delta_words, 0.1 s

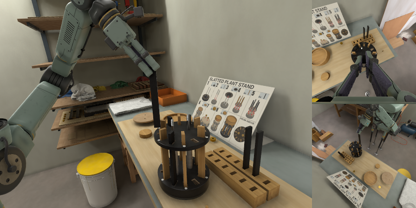R -21 54 514, 58 81 -2, -4 0 -100, 8. Base. Camera 1272, -3 31 95, 100 9 0

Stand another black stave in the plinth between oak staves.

R right 14 down 1 near 1 tipaway 0 close 8 B500500500
